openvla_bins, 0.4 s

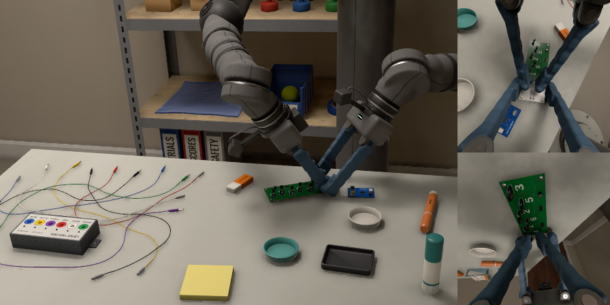R 177 49 1228, 58 67 46, -18 -44 88, 9. L 191 53 1238, -55 79 27, -20 -44 88, 48. Camera 644, -7 -89 -46

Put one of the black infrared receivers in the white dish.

128 128 128 128 128 129 8 128 128 128 128 128 128 79
